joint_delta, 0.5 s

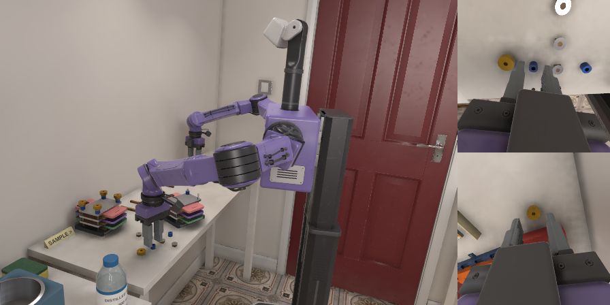R joints 115 73 48 96 -60 -86 -17, 485 -438 54, 0 0 -100, 88 -48 1, 40. L joints 109 73 52 116 -69 -84 37, 433 330 30, 0 0 -100, -48 -88 0, 29. Torso joints 739. Base. Camera 123 1192 566, 11 -96 -27, -99 -13 6

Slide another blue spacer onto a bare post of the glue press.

L484491492491479528492500 B500500500
